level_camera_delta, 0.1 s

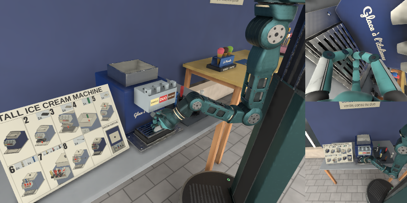R 40 525 760, -51 61 60, 46 -39 80, 10, tips 0 -19 151, 0 0 148, -18 10 152. Base. Camera 1312, 2 47 88, 100 -5 0

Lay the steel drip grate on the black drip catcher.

R500505501499500498490t499516492i500499500m516483488 B500500500
